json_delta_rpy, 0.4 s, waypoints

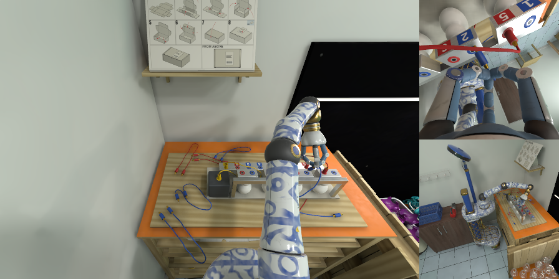R 485 -288 1074, -59 -15 -79, -59 -59 55, 0, tips 0 -5 133, 7 4 135, -7 3 134. Base. Head 0 40. Camera 25 151 1606, 76 0 -64, 0 -100 0

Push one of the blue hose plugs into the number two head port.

{"arm": {"position": {"x": -10.0, "y": 6.4, "z": -1.4}, "rotation": {"roll": -0.1, "pitch": -0.3, "yaw": 0.1}, "thumb": {"thumb_x": 0.0, "thumb_y": 7.8, "thumb_z": -5.4}, "index": {"index_x": -13.0, "index_y": -7.5, "index_z": -10.1}, "middle": {"middle_x": 11.0, "middle_y": -5.1, "middle_z": -8.3}}, "head": {"pan": 0.0, "tilt": 0.4}}
